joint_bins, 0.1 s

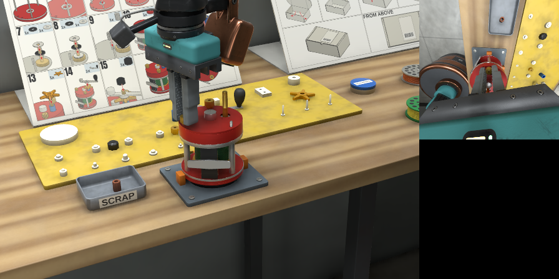R joints -32 4 101 0 74 125, 597 338 119, 0 0 -100, 100 -5 0, 14. Base. Camera -62 898 515, 66 -60 -45, -69 -73 -3

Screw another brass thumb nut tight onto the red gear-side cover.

128 128 128 129 129 138 21 128 128 128
